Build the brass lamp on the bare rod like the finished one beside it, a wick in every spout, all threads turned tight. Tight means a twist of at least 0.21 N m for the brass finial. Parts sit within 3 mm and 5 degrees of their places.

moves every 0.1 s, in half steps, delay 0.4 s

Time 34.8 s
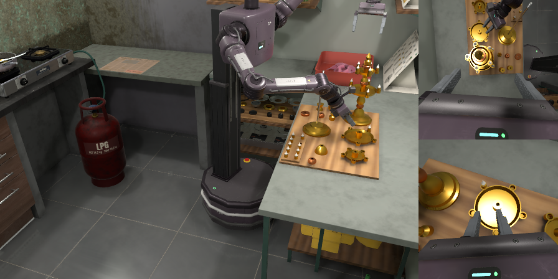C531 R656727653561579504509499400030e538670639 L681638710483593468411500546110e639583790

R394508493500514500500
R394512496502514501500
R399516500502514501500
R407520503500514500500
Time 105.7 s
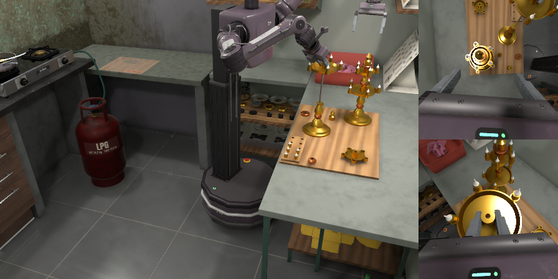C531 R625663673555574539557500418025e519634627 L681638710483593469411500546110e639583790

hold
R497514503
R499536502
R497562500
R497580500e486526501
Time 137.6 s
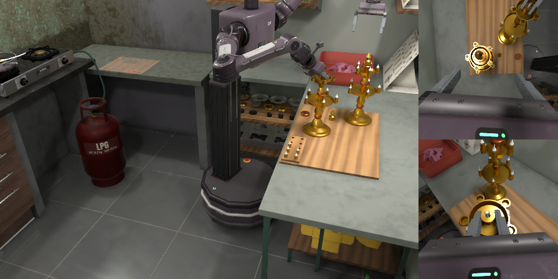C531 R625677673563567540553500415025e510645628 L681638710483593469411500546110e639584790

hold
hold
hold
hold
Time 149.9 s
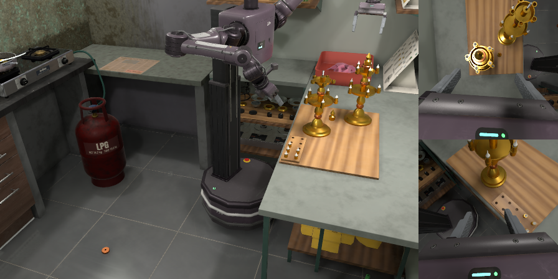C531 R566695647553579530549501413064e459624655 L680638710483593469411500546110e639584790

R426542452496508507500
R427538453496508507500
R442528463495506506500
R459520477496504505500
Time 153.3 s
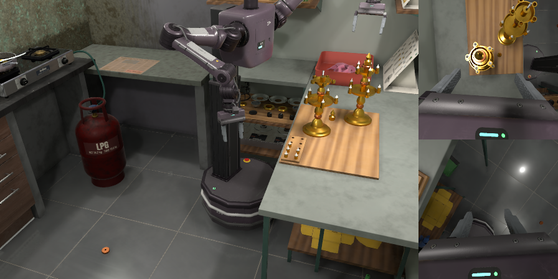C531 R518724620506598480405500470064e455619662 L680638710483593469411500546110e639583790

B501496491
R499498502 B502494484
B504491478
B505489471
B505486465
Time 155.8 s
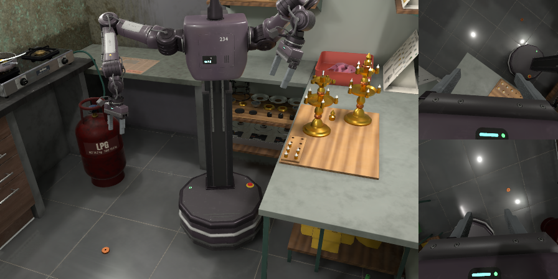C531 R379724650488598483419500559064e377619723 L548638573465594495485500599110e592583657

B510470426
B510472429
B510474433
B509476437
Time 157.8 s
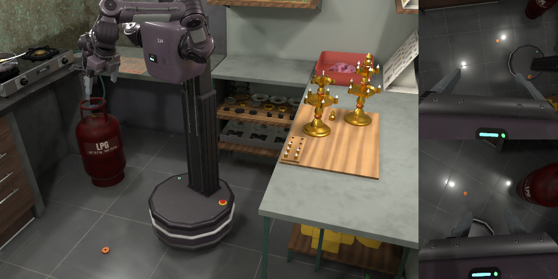C531 R323724747480598496479500598064e371619806 L398638577470593519555500584110e481584610

R503502500 L504504501
R503508500e496514499 L506510499e496512499
R503516500e498522499 L506516499e493520502
R503522500e498528499 L503522500e493526502
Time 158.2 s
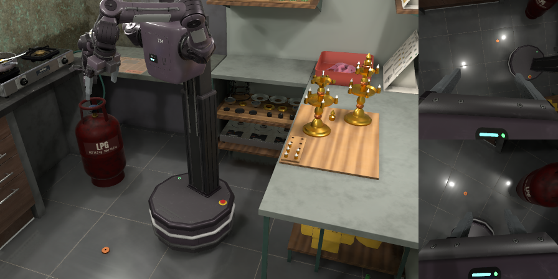C531 R323724747480598496479500598064e371619806 L398638577470593519555500584110e481584610

R502526501e498532499 L502528501e494530501
R502532501e496538499 L503534503e494536501
R503538500e496542499 L504540501e496542499
R503544500e494544498 L504546498e497544497
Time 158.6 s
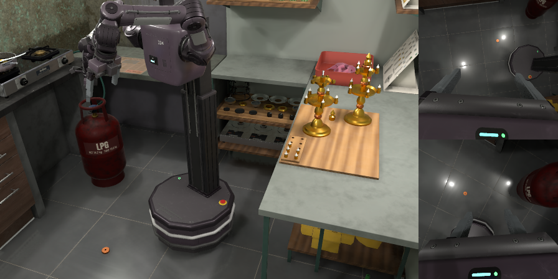C531 R323727747480598496479500598064e371622806 L398641577470593520555500584110e481586610

R503550500e493544496 L503552500e499548494
R503548500e493544496 L504548501e498546496
R503542500e496544499 L504542501e496542499
R503538500e498542499 L504538501e494540501
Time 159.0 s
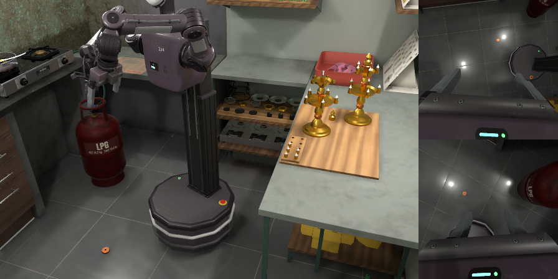C531 R323735747480598496479500598064e371629806 L398650577470593519555500584110e481594610

R502536501e498542499 L503538503e494542501
R502540501e496544499 L503542500e496544499
R503540500e497544500 L503540500e494542501
R503538500e497544500 L503540500e494542501
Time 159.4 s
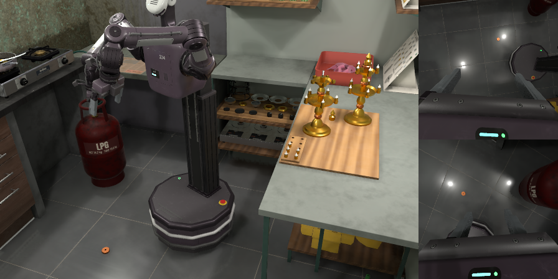C531 R323746747480598496479500598064e370639806 L398660577470593520555500584110e482604609

R503540500e496544499 L503540500e496542499
R503540500e496542499 L504540501e496540499
R503536500e497540497 L504538501e494540501
R502538501e497542497 L503540500e496542499
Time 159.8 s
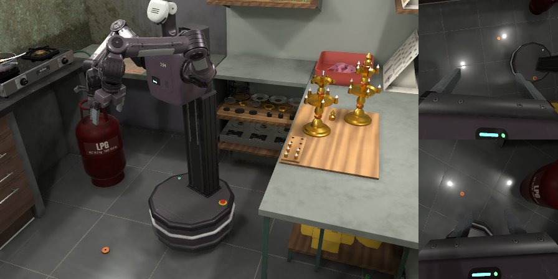C531 R323755747480598496479500598064e370648806 L398669577470593519555500584110e482613609

R502540501e496544499 L502540501e496542499
R503538500e497542500 L502538501e494540501
R503536500e498540499 L504536501e494540501
R502536501e498542499 L504538501e496540502
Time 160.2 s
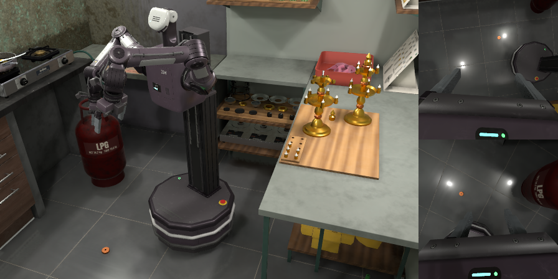C531 R323764747480598496479500598064e370657806 L398678577470593519555500584110e482622609

R502540501e496544499 L503542500e497542500
R503540500e496544499 L503540500e496542499
R501538498e496542499 L503538500e496542499
R503536500e497540497 L503538500e494540501
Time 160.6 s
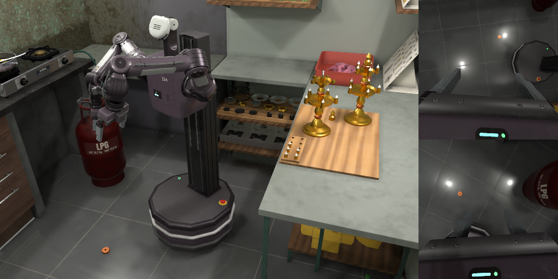C531 R323773747480598496479500598064e370666806 L398687577470593519555500584110e482631609

R502536501e498542499 L504538501e494540501
R502540501e497544500 L504540501e496542499
R502538501e496542499 L502538501e496540499
R503536500e497540497 L502538501e494538501
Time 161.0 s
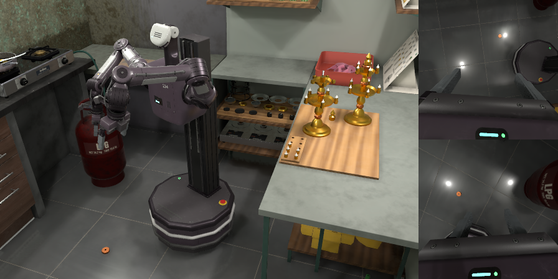C531 R323782747480598496479500598064e370675806 L398696577470593519555500584110e482640609

R503538500e497540497 L503538500e497540500
R503536500e498542499 L503538500e497540500
R500536500e498542499 L503538500e496540499
R502538501e497540497 L504538501e496540499
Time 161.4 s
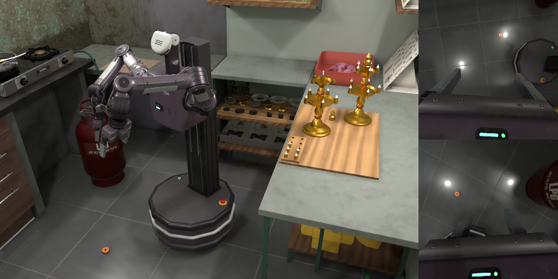C531 R323791747480598496479500598064e370684806 L398705577470593519555500584110e482649609

R503538500e497540497 L503538500e496540499
R503536500e498540499 L503536500e496540499
R501534498e498540499 L502536501e496538502
R502538501e497542497 L502540501e497540500
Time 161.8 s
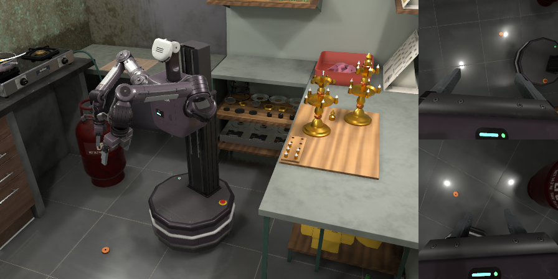C531 R323799747479598496479500598064e370693806 L398714577470593519555500584110e482657609

R502538501e498542499 L504540501e497540500
R500540500e497542497 L504540501e496542499
R503540500e498542499 L503538500e496542499
R503536500e498542499 L503538500e496540499
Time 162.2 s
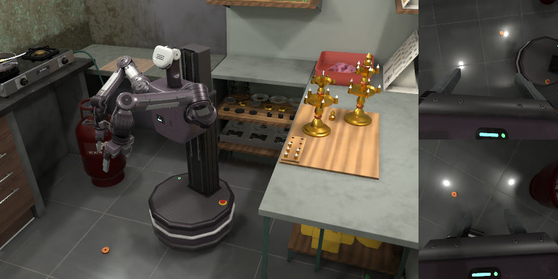C531 R323808747480598496479500598064e370701806 L398722577470593519555500584110e482666609

R500532500e500540500 L502534501e494538501
R500528500e500538500 L502530501e492536504
R502522501e502534501 L503522500e492530506
R502516501e500524500 L503516500e495520503
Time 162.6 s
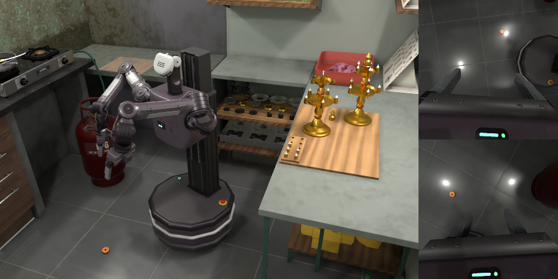C531 R323817747480598496479500598064e370710806 L398731577470593519555500584110e482675609

R502508501e498512499 L503510500e497512500
hold
hold
hold
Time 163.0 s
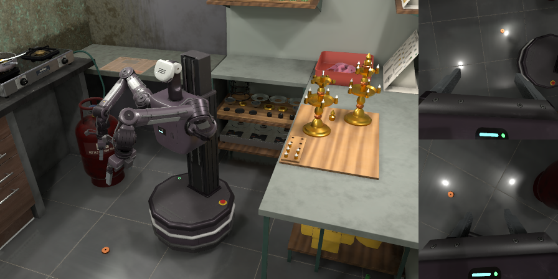C531 R323823747480598496479500598064e371718806 L398737577470593519555500584110e481682610

R501504498 L502504501
R501516498e496518499 L502516501e496516499
R502530501e498534499 L503530500e497532500
R502540501e498542499 L503542500e498544499
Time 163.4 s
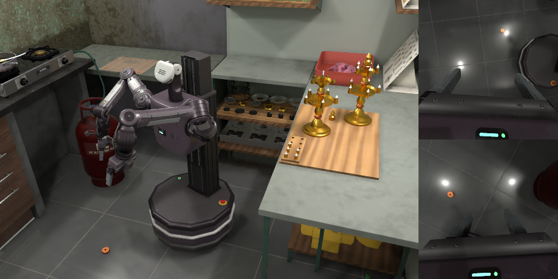C531 R323824747479598496479500598064e371719806 L398738577470593519555500584110e481684610

R500548500e494544498 L503550500e502548494
R500548500e493544496 L504550501e502546494
R503542500e496540499 L502542501e498542499
R503538500e498540499 L502536501e497540500
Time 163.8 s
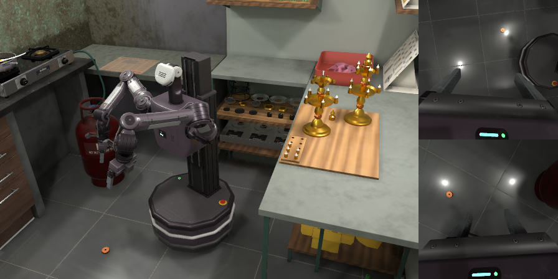C531 R323829747480598496479500598064e371723806 L398743577470593519555500584110e481687610

R500536500e498540499 L502536501e496540502
R500538500e498542499 L503538500e497542500
R503538500e500544500 L503540500e496542499
R503536500e500542500 L502540501e496542499
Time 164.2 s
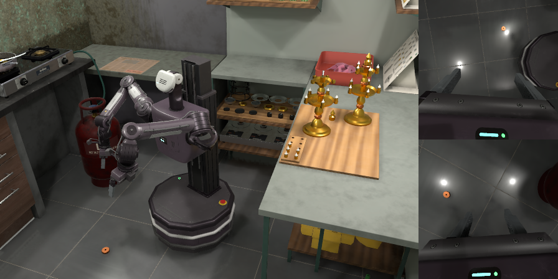C531 R323839747480598496479500598064e370732806 L398754577470593519555500584110e482697609

R500538500e498542499 L502538501e496540502
R500532500e500542500 L503532500e493538505
R500518500e503532503 L503520500e491528505
hold
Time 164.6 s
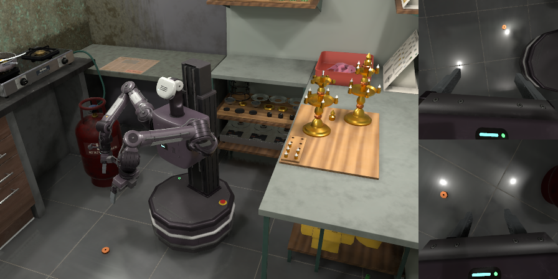C531 R323848747480598496479500598064e370741806 L398762577470593519555500584110e482706609

hold
R503500500
hold
hold
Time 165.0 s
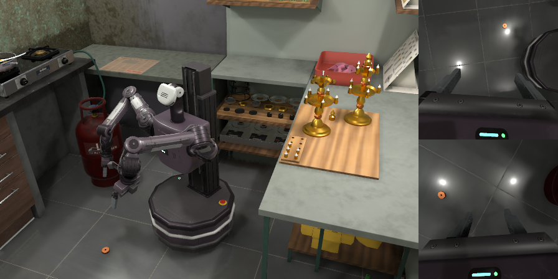C531 R323854747479598496479500598064e371749806 L398768577470593520555500584110e481714610

R501514486499498504500
R503532468498496506503
R505550450495494509500
R507564435495494512505
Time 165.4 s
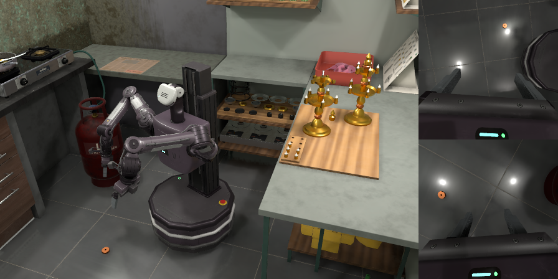C531 R323854747480598496479500598064e371749806 L398768577470593519555500584110e481714610

R509570427496492515500
R508572424494492516506
R508574424494492516500
R508574424493490515500
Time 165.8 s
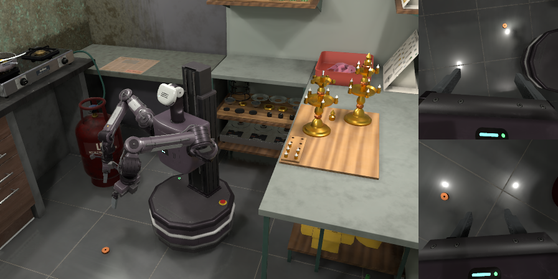C531 R324862739475596493476501597064e365753804 L398768577470593519555500584110e481714610

R508574424493490515500
R508574424494492516500
R508572424494492516500
R508572424493490515500e476576426
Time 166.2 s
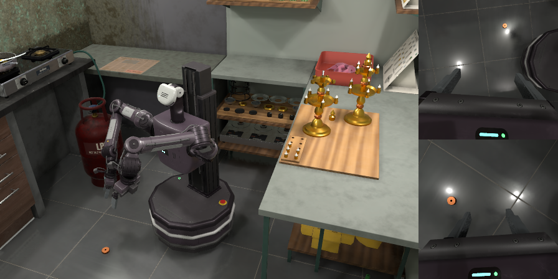C531 R325879722465593487470501595070e351764793 L398768577470593519555500584110e481714610

R508574424493490515500
R507572420494490516500
R508572424496492515500
R507570423493492515500
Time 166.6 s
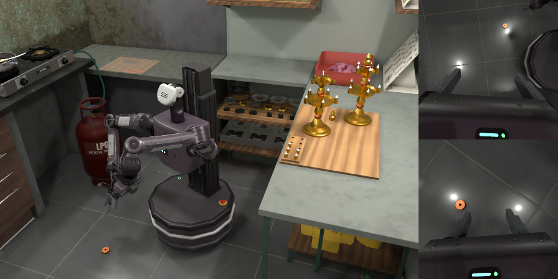C531 R327896705456588481463502593070e343781780 L398768577470593519555500584110e481714610

R509572427493490515500
R508566431494492513500
R507552444495494512500
R505536460496494507500
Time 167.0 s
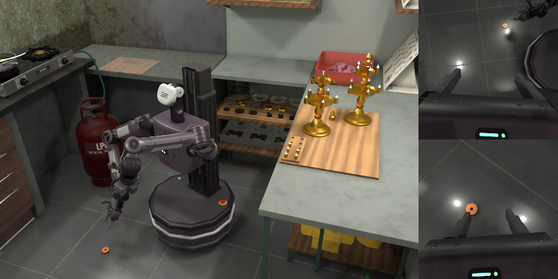C531 R328912688448581475457501590070e341798762 L398768577470593519555500584110e481714610

R501516480
R501504496
hold
hold
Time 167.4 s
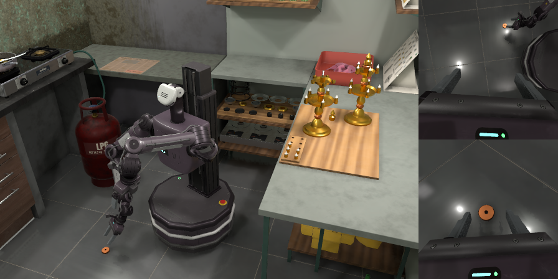C531 R330926674442575468452500588070e346812745 L398768577470593519555500584110e481714610

hold
hold
R499500502
R497500503
R499500502
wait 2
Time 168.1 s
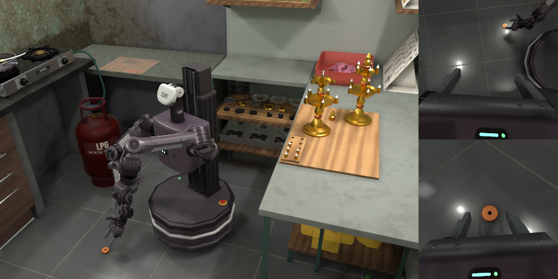C531 R330927673442575467451500587070e348814742 L398768577470593520555500584110e481714610

hold
R494516498
R487534494
R482546490500500503500
R480548489
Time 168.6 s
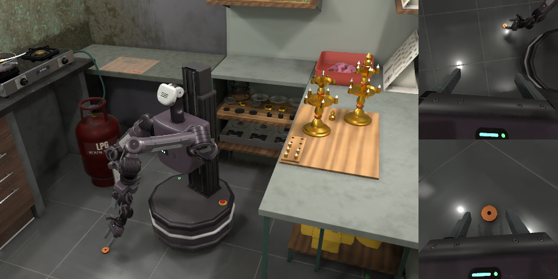C531 R330927673442575468451500587070e348814742 L398768577470593520555500584110e481714610

R486538491
R491524495500502500460
R496514499500500500460
R498506499500500500460
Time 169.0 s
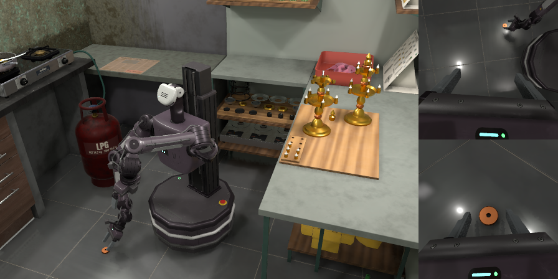C531 R327936672441574468451499587070e352818738 L398768577470593519555500584110e481714610

R497502500
R500500500500500500460
R500498500500500500460
R500498500500500500490
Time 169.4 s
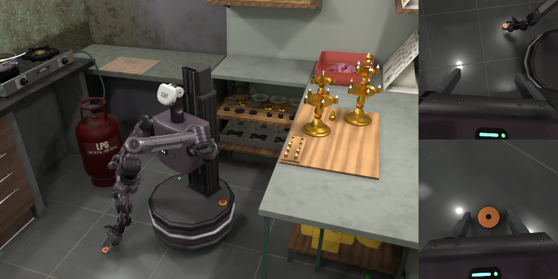C531 R325941671441574468452499587068e357822734 L398768577470593519555500584110e481714610

R500498500500500500490
R500498500500500500490
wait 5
R500478500
R500454503500498500500
R498426509500494500500
R502408517500490500500
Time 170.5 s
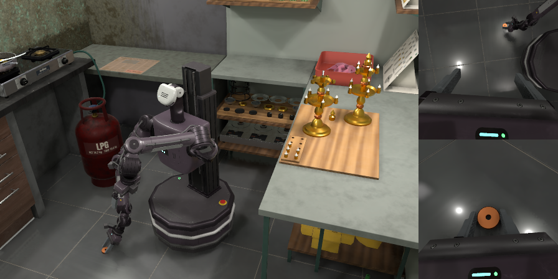C531 R325941671441574468452499588046e357823734 L398768577470593520555500584110e481714610

R500400526499486502500e442424558
R499400533499480502500
R498400540500478500500
R498400543500478500500
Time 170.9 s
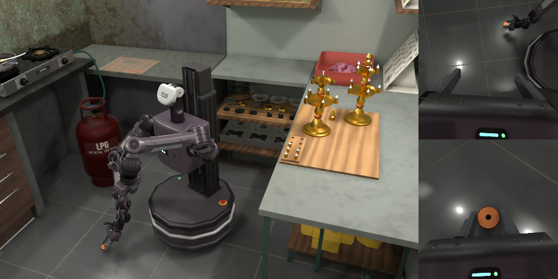C531 R325932671442574467450499587046e350816739 L398768577470593520555500584110e481714610

R500402544500476500500
R500404547500476500500
R499406548500476500500
R499406548500476500500
